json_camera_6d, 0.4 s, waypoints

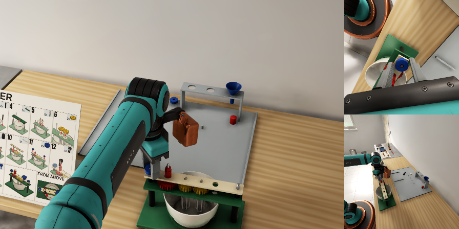R -54 138 1086, 0 78 63, -50 -54 68, 38. Base. Camera 1801, 0 -78 -62
{"arm": {"position": [-0.054, 0.138, 1.086], "rotation": [-0.864, 0.317, -0.391, -0.504, -0.539, 0.675], "gripper": 0.038}, "base": [0.000, 0.000, 0.000]}

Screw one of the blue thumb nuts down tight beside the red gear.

{"arm": {"position": [-0.054, 0.137, 1.085], "rotation": [0.005, 0.628, -0.778, -1.000, 0.005, -0.002], "gripper": 0.038}, "base": [0.000, 0.000, 0.000]}
